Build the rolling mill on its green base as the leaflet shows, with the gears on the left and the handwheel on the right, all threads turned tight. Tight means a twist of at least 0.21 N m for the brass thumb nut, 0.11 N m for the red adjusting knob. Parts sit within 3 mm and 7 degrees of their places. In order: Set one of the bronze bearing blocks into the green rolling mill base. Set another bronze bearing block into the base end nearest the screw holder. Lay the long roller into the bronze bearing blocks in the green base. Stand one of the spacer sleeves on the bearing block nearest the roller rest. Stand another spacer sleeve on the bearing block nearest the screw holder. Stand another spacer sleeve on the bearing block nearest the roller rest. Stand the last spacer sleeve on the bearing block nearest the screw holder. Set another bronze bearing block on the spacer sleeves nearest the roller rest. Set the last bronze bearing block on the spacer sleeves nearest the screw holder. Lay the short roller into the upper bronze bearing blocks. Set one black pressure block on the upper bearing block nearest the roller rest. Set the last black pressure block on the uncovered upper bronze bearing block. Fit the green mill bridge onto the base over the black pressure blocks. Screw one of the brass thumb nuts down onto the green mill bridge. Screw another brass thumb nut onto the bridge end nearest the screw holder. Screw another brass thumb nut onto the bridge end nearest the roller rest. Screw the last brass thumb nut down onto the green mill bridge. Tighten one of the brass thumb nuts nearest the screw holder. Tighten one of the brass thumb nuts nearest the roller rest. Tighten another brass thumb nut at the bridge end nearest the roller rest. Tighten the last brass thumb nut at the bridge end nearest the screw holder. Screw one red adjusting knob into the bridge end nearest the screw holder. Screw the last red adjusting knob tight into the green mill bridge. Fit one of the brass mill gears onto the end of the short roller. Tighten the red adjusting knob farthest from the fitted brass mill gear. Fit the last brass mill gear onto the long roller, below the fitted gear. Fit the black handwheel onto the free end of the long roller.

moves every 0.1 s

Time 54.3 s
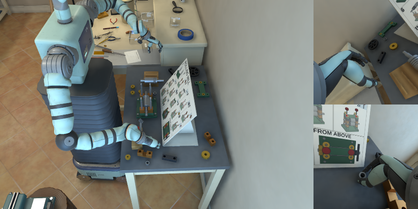C549 R499775421526588539583500444008t513523604i513550605m505537561e405711386 L496735572500600500401500487055t513495605i518427606m503428605e428677628

R499499500t501512497i501490497m500500497
Rt501507498i501495498m500500497
Rt500506499i500496499
Rt500505499i501495499m500500497
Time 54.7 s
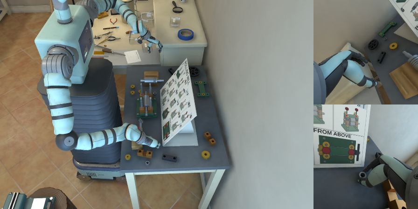C549 R499775421526588539583500444008t513523604i513551605m505537558e405711386 L496735572500600500401500487055t513495605i518427606m503428605e428677628

hold
R499497500m500500498
R500486504499497501500
R501474510497492502500
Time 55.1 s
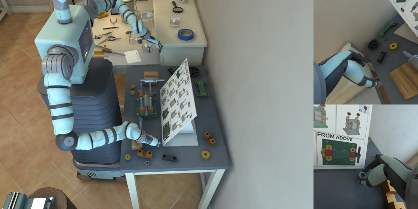C549 R499772421524589539584501446009t513523605i513551606m505537556e405710385 L496735572500600500401500487055t513495605i518427606m503428605e428677628

R503466526494479506500t501506499i501494498m500500499
R504463542490466509500t501508498i501493497m500500498
R505462549490459509500t501509498i501491497
R505461552492455508500t501511497i501491497
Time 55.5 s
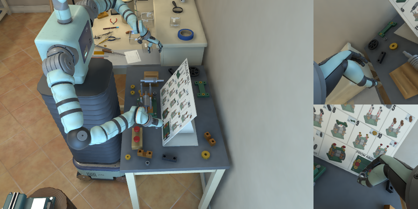C549 R500756440494595530600507496008t513523605i513551605m505537554e423696379 L496735572500600500401500487055t513495605i518427606m503428605e428677628

R505458551497454507500t501512496i501489496m500500499
R504456550502455508500t501513496i502488496
R502457550506455509500
R499459553508454509500e545489533
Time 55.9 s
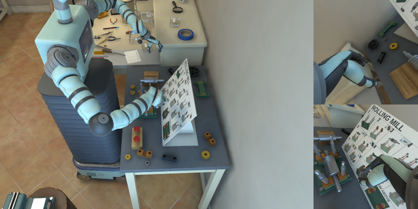C549 R501740459469593520583516553008t513524604i513551605m505537553e446681385 L496735572500600500401500487055t513495605i518427606m503428605e428677628

R494465557510455507500
R489473560510456505500
R485484559510459502500t501510497i502490496
R482494554509464500500t501509498i501491497m500501499
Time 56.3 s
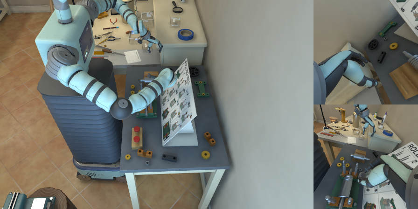C549 R495729487453588504524509597008t513524604i514551605m505537553e462683406 L496735573500600500401500487055t513495605i518427606m503428605e428677628

R483500543508472500500t501510497i501490496
R486504531506480499500t501512497i501489496
R491505517504489499500i502488496
R495504507503495500500t501513496
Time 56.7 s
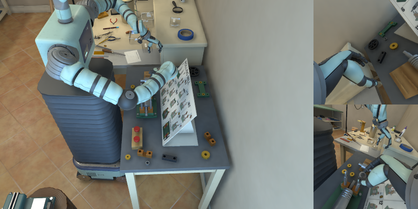C549 R490731499453588498497501600008t513524604i513551605m505538552e467687421 L496735573500600500401500487055t513495605i518427606m503428605e428677628

R498503501t500508498i501492498
R499501499500500499500t500505499i500495499m500500501
Ri501495499m500499501
R499499499i501494498m500499502
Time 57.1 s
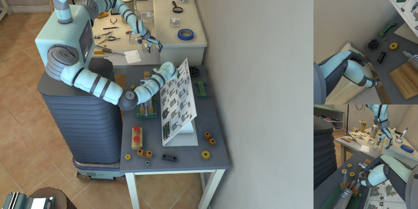C549 R490732500453588498496500600009t513524604i513552605m505538553e467688422 L496735573500600500401500487055t513495605i518427606m503428605e428677628

hold
hold
hold
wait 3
R499499498
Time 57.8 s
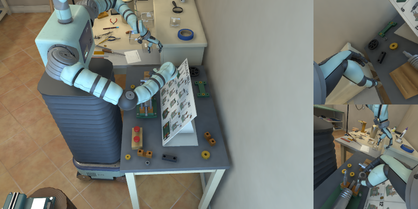C549 R490732500453588498497500600009t513523604i513551605m505537554e467688422 L496735573500600500401500487055t513495605i518427606m503428605e428677628

hold
hold
R498498499
hold
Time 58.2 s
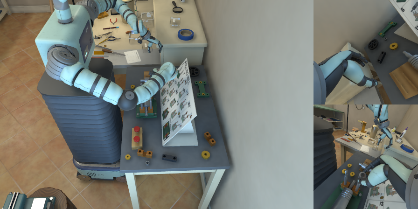C549 R490732499453588498497500600009t513523604i513551605m505537554e467688422 L496735573500600500401500487055t513495605i518427606m503428605e428677628

R499499499499500499500
R499500498498500497500
R499503498
R499507499
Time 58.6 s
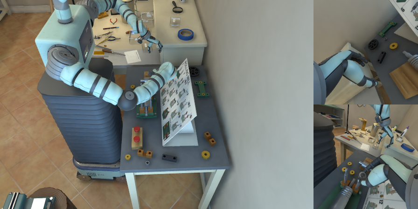C549 R490734499456590496496502600009t513523604i513551605m505537554e467688421 L496735573500600500401500487055t513495605i518427606m503428605e428677628

R499510499
R499512499
R499511499
R499509499
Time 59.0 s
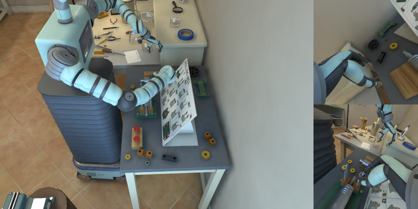C549 R490739499456590497497502600009t513523604i513551605m505537554e466691423 L496735573500600500401500487055t513495605i518427606m503428605e428677628

R498506499
R498504499
R499503499
R499502499
